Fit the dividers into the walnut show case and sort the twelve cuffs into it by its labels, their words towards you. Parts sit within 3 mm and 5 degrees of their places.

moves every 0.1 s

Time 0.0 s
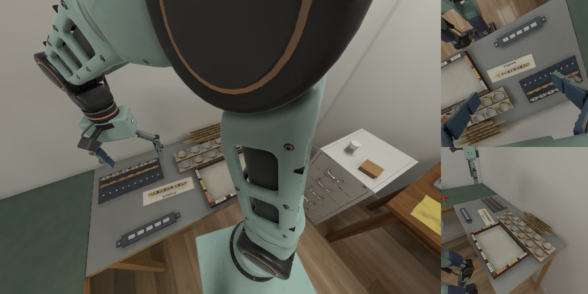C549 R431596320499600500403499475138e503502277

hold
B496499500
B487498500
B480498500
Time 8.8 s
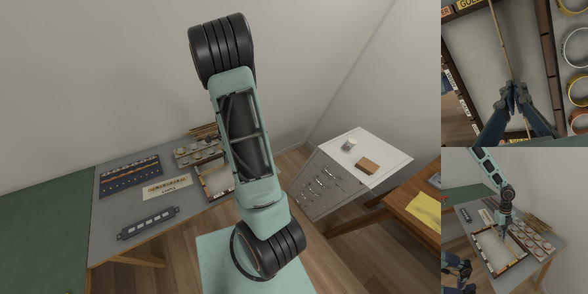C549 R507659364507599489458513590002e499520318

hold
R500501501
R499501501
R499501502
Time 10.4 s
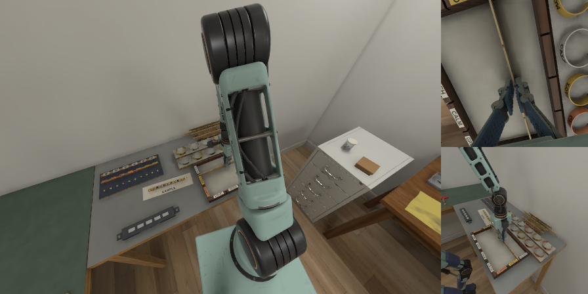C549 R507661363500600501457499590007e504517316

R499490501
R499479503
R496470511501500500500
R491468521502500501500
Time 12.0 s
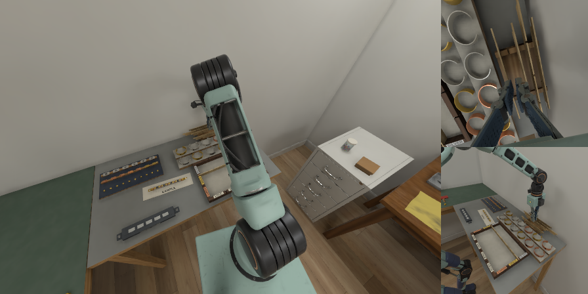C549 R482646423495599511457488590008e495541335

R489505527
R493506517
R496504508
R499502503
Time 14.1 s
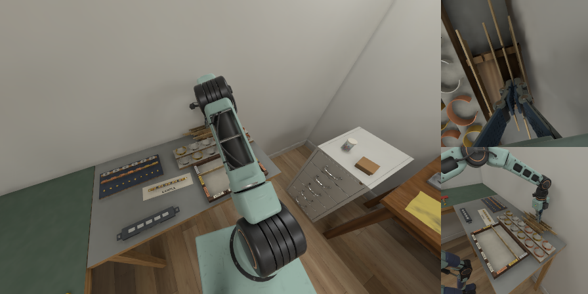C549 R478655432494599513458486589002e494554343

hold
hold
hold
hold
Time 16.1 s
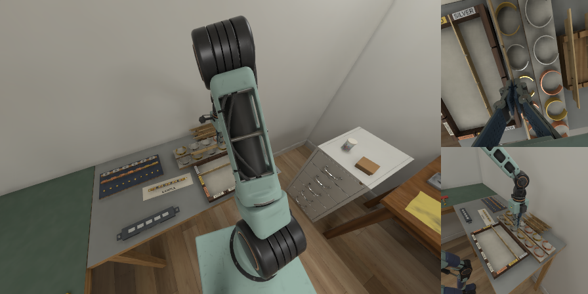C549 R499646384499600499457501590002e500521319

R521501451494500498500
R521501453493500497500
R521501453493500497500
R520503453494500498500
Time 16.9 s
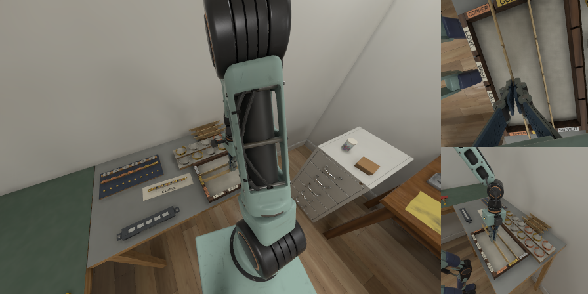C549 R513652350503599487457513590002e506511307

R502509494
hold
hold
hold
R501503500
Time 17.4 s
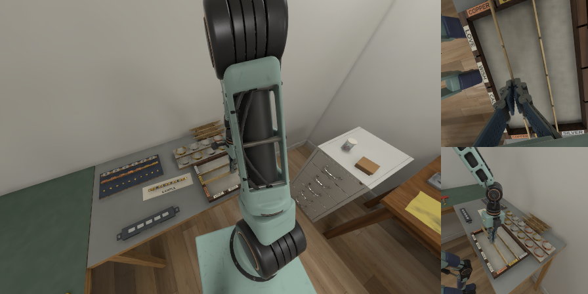C549 R514653349504599487458513590002e506512308

R501507500500499500500
R502506501
R502503501
R501502501501500500500
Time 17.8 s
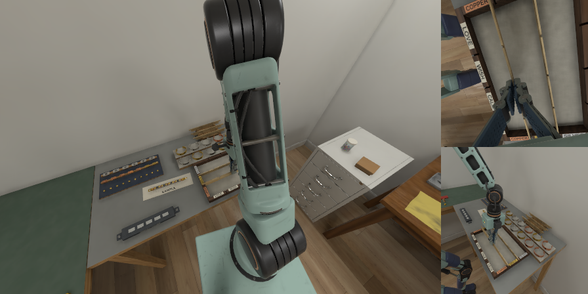C549 R514656349504599487457513589002e506513310

R501504500501500499500
R500506500501500498500
R500507500
R499507500
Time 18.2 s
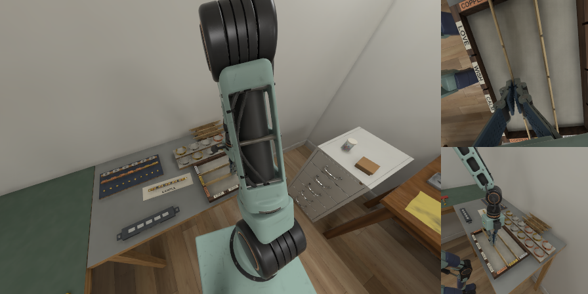C549 R515658349506599488457513589002e504514311

R499506500
hold
R500501501
R499501501
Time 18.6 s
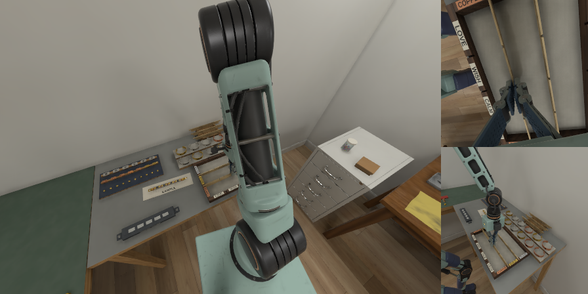C549 R514659349506599488457513589002e504515312

R499501502
hold
R499501501501500500500
R500502500504500501500
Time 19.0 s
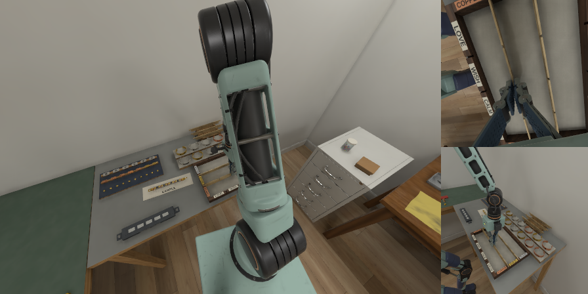C549 R514660349506599488457513589002e503515313

R500503499507500503500
R501504498508500504500
R501504498508500504500
hold
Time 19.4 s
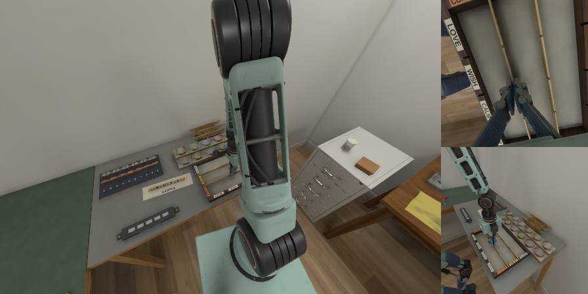C549 R514661349501600500457500590002e509512310

hold
hold
R500501499500500500510
R500501499500500500503
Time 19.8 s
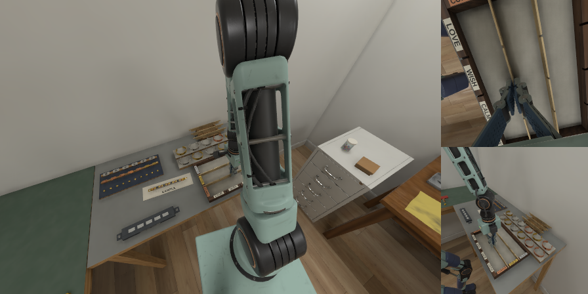C549 R514661349500600501457499590004e509512310

R500495500
R500484501
R497474507
R492467517
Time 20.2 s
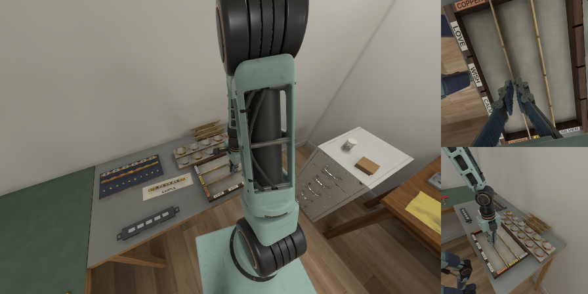C549 R514655350500600501457499590008e509509305

R486471528
R481481538
R478491545
R477497548
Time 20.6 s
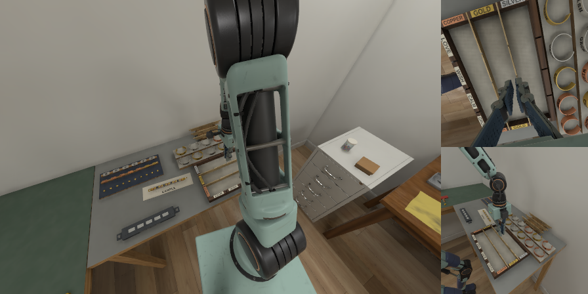C549 R508646363500600501457499590008e505511306

R477500547
R477500546500500500500
R477500546
R477500547
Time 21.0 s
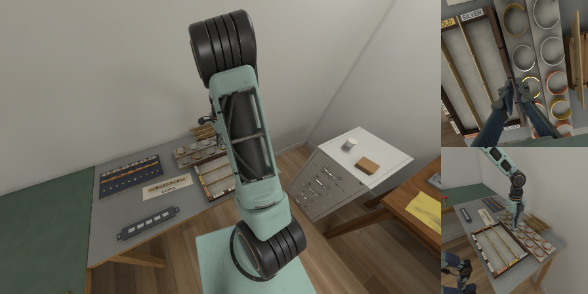C549 R496645386501600499457501590008e499520318

R478500547
R478500546
R478501545
R479503542
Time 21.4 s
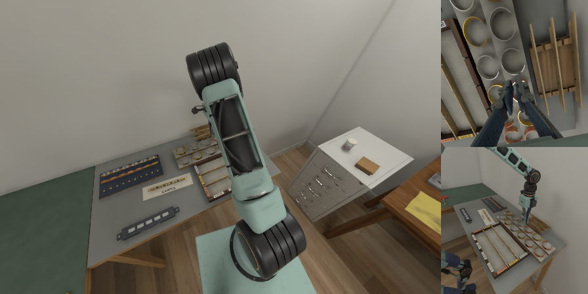C549 R487646406501600499457501590008e494534330

R484505534
R490506522
R494505513
R497503506
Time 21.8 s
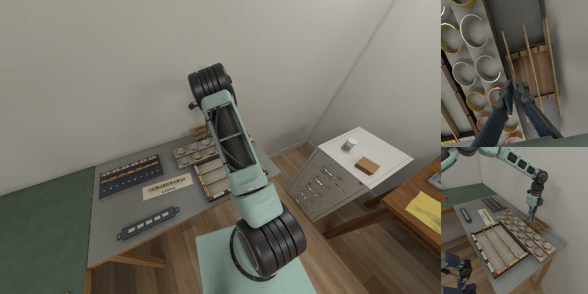C549 R482648417501600500457501590008e493544337

hold
hold
hold
hold
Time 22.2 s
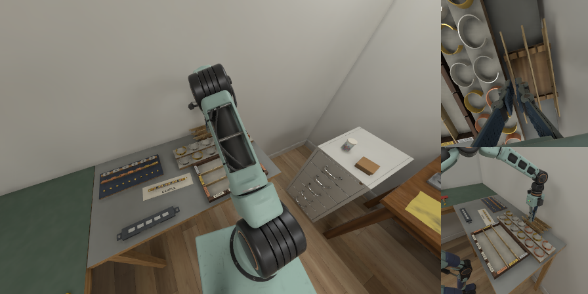C549 R482648417500600500457500590008e493544337

R500508501
R501516501
R501517501
R501512500
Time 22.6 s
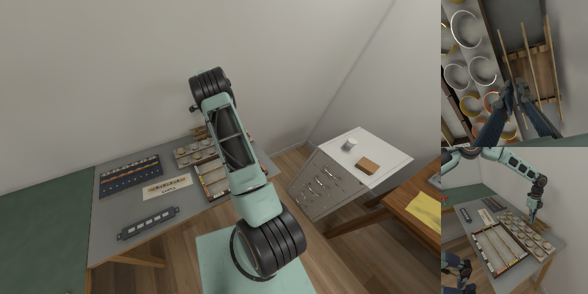C549 R482653417500600500457500590008e493547338

hold
R500501500
hold
R500500500500500500492
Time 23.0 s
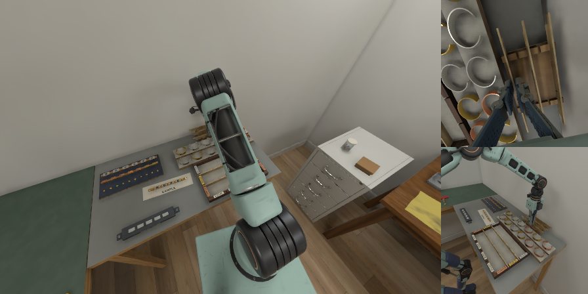C549 R482655417500600500457500590008e493547339

hold
hold
hold
hold
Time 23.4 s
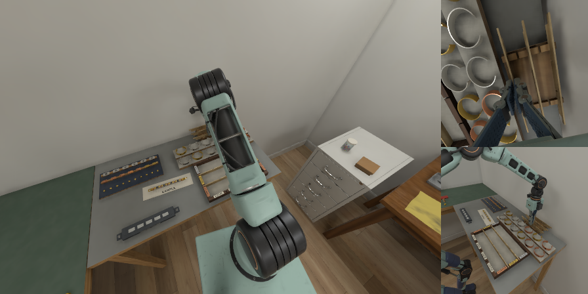C549 R482655417500600500457500590002e493547339

hold
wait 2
R500488499
R503478494500499500500
R510478479500494500500
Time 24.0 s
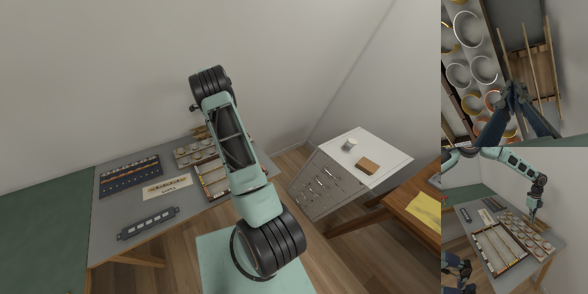C549 R482651417500600500457500590002e493544337

R517486464499488500500
R519493459499478499500
R519498460499469498500
R518500462499466498500
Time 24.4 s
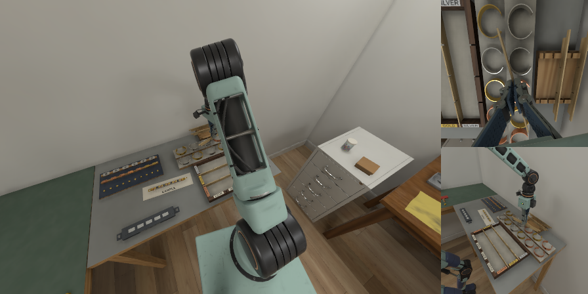C549 R490646400501600501430500572002e498528326

R518500462499466498500
R518501462499466498500
R518501462499466498500
R519500462498466498500
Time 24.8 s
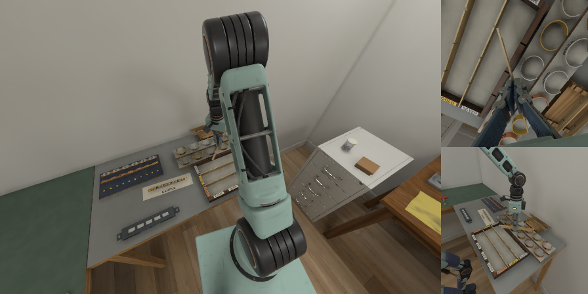C549 R498647383504600502404503527002e505518317

R518500463498466498500
R518501463499466499500
R518503462499467499500
R518506462499472499500
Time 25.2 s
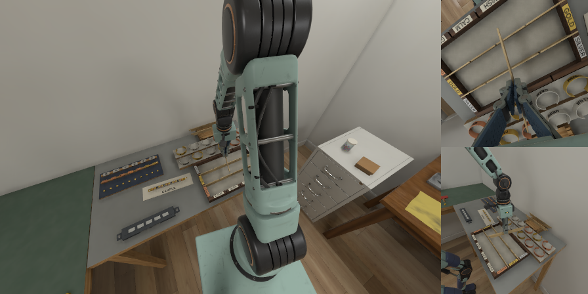C549 R505647369504600504402505483002e512510308

R518510465499478499500
R513513476499488499500
R507515487
R503510495
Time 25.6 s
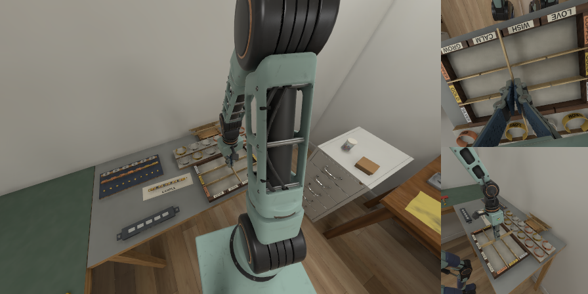C549 R511653355505600504410506457002e515509306

R501504499500500500500
hold
R500500500
hold
hold
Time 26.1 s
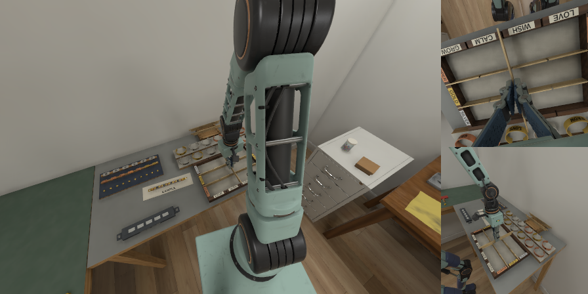C549 R511654355505600504410506457002e515509306

R500503500
R500506500
R500507500
R500506500
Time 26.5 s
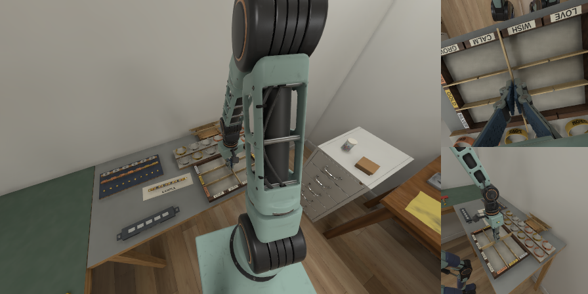C549 R511656355505600504410506457002e515510308

R500507500
R500507500
R500505500500502500500
R500504500500503500500
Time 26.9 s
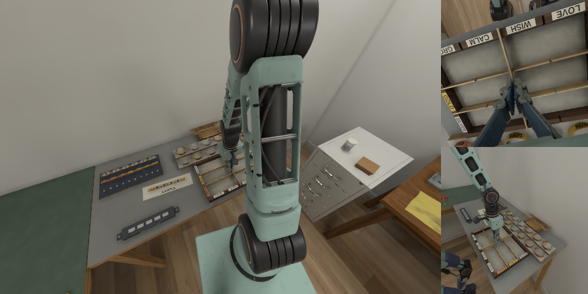C549 R511659355505600504409506459002e514512310

R500503500
hold
R500503500499497500500
R500503500499494500500
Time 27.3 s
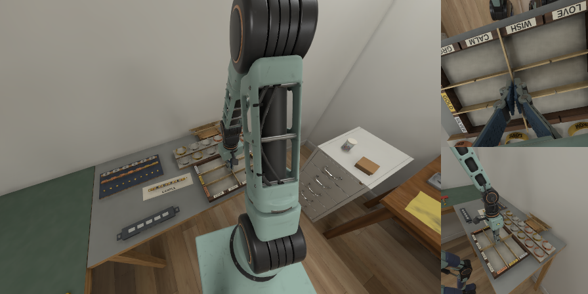C548 R511659355504600504410506457002e514512311

hold
hold
R500503500500503500500
R500503500500506500500
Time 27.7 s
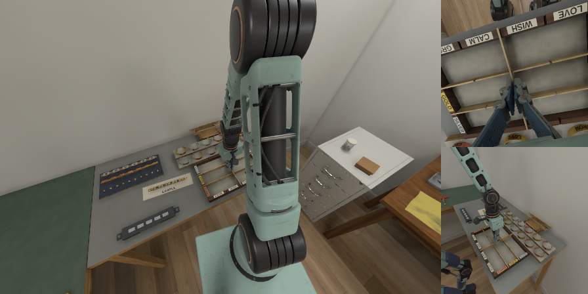C549 R511659355505600503410506457002e514512311

R499502500500505500500
hold
R500501499500498500500
R500502499500495500500
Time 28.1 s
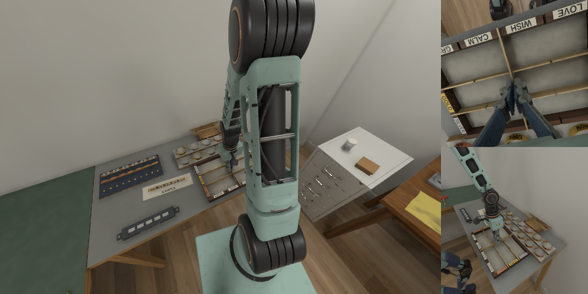C549 R511660355505600504410506457002e514512311

R500502500499496501500
R500502501498499503500
R500504501498500504500
R501504500499501504500
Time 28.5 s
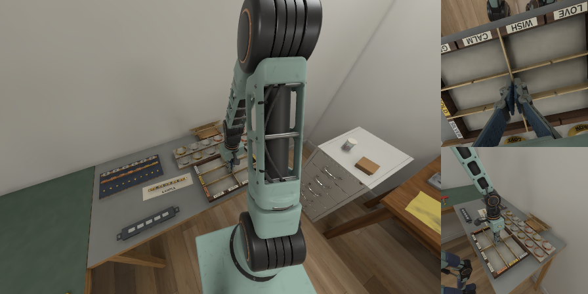C549 R511661355500600501410501456002e517513313

R500503500
R500501500
hold
hold
R500501500500500500510
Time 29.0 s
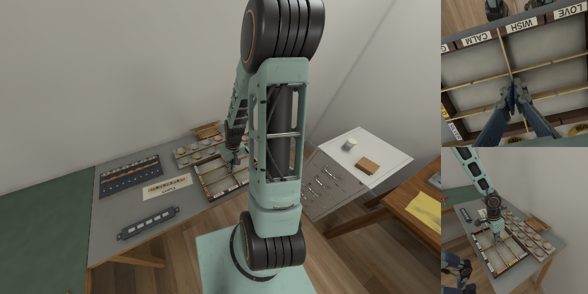C549 R511661355500600501410500457002e519513314

R500501500500500500503
R500495500
R500484500
R497474506500505500500
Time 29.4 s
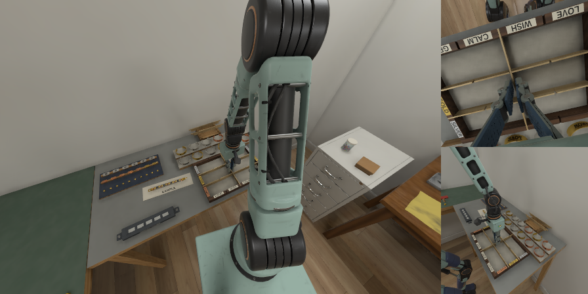C549 R511658355500600501410500457008e519512311

R493468515500512501500
R488471525500520501500
R483480534499527502500
R481491539499531502500
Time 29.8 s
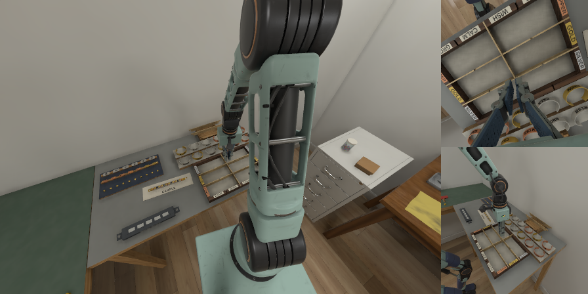C548 R507646365498600501401498484008e517510308

R480497541500532502500
R480499540500531502500
R480500541501531502500
R480501541501531502500
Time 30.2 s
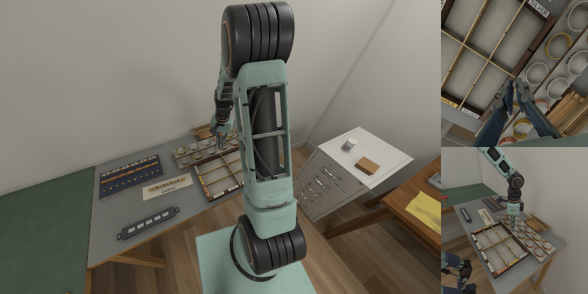C549 R498645383495600502405495531008e510517317

R480500541502532502500
R480500541502532501500
R480500541502531501500
R480500542503530502500
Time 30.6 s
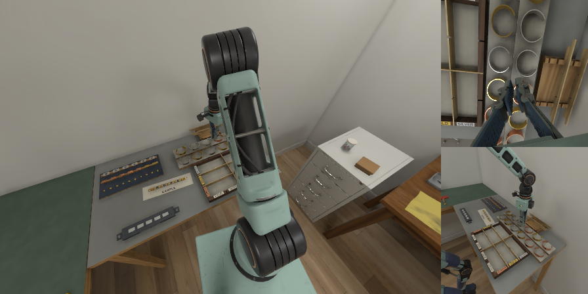C549 R489645401495600505431493572008e502526326

R480500543503529501500
R480501541502522501500
R480503539501511501500
R485505532501503500500
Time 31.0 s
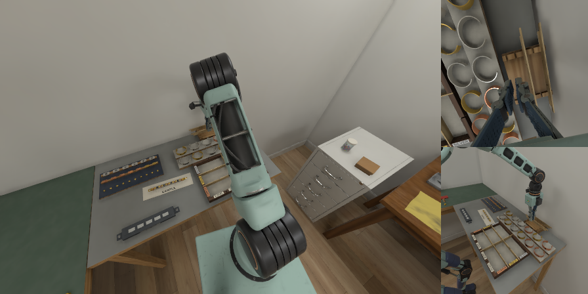C549 R481646419496600508457491590008e495539334

R491507523
R495506512
R498502505
R499500502
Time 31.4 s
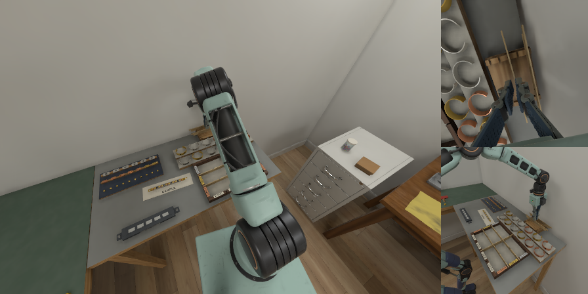C549 R478648426496600509457491590008e494547339

hold
hold
hold
hold
R500506500
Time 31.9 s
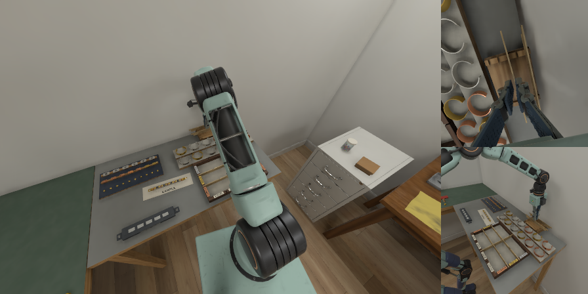C549 R478648426496599509457490590008e494547339

R500512501500501501500
R499514501
R499511501
R499508501
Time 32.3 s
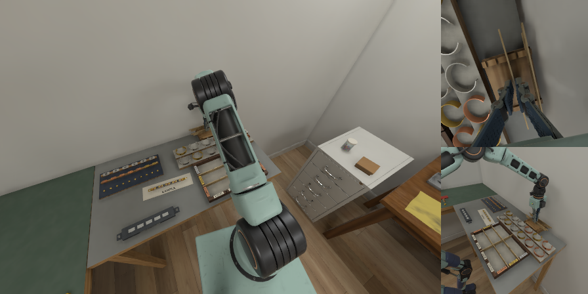C549 R477653426495599509458490590008e494549340

R500506501
R500503501
R500501500
hold
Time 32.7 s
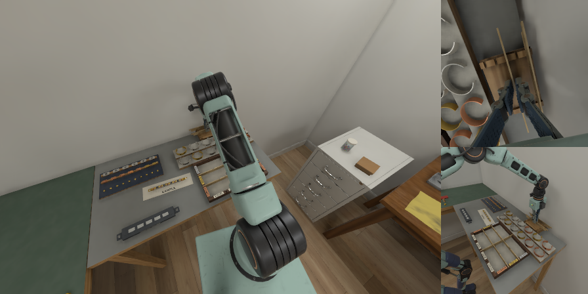C549 R478655427495599509458490590008e494550341

R500500500500500500492
hold
hold
hold
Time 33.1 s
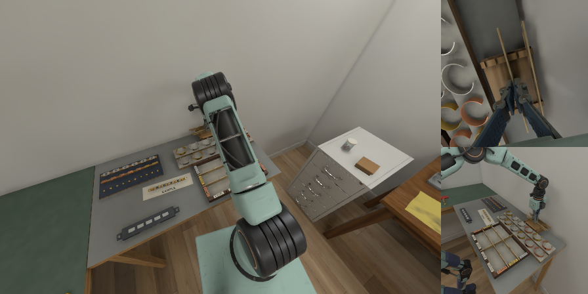C549 R478655427495599509458490590002e494550341

hold
hold
hold
hold
R501490498
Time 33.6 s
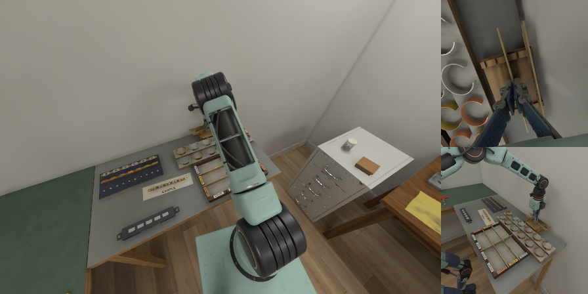C549 R478655427495599509458490590002e494550341

R503480494
R513478483500497499500
R523484472500493499500
R528491465499484498500
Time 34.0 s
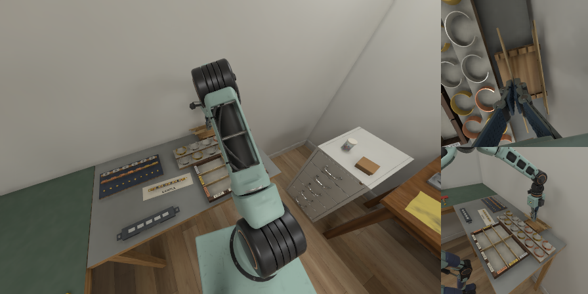C549 R483647420495599510453489588002e496539334

R529496463498474497500
R529500465498470496500
R529501465498468496500
R529501464497469496500
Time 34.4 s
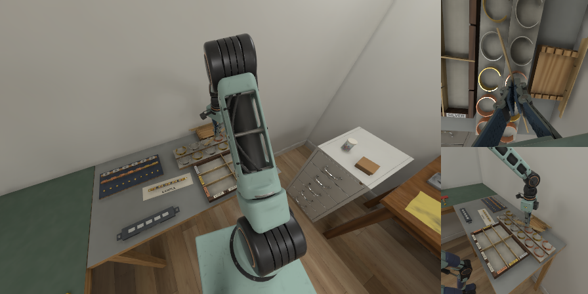C549 R495646404497600507420494560002e504526327

R529500465497469497500
R529500465498469497500
R529500465498468496500
R528501465498469496500
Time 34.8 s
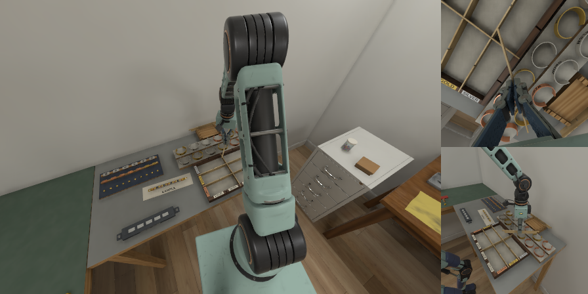C549 R506647390500600504403499523002e513518320

R529501465498469496500
R529501465498469497500
R528502465498470497500
R527506467498477497500
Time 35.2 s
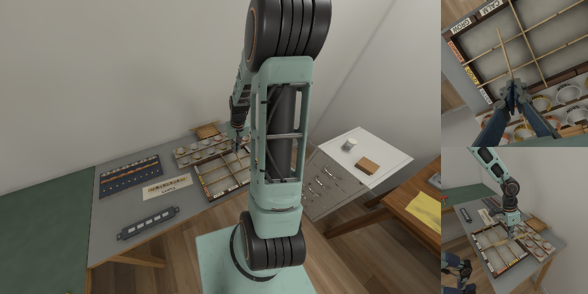C549 R520647372504600503405505471002e520512312

R525511470499485498500
R517514481499493499500
R509514491
R503509497
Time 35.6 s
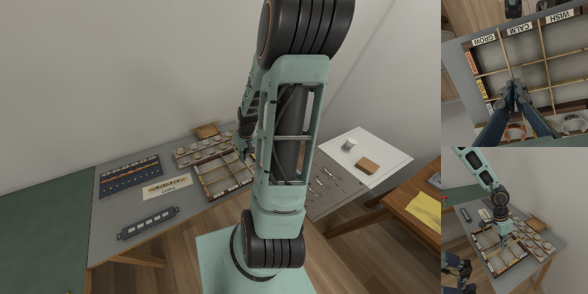C549 R528653363505600503410506457002e524511311

R501503499
hold
hold
hold
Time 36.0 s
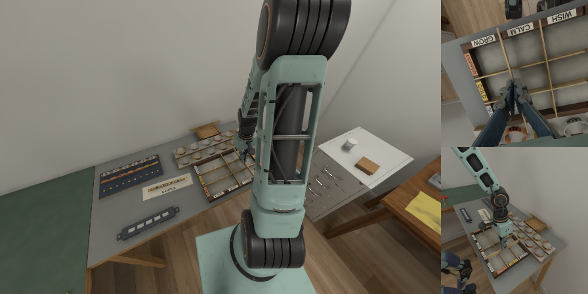C549 R528653363505600502410506457002e524512311

R500503501501500500500
R500507502
R500508501
R500507500
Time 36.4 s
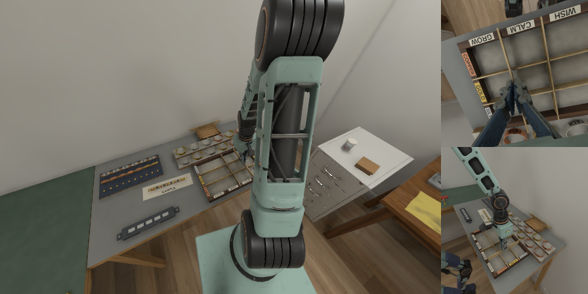C549 R528656363505600503410506457002e524513313

R500507500
R500507500
R500505500500501500500
R500504500500502500500
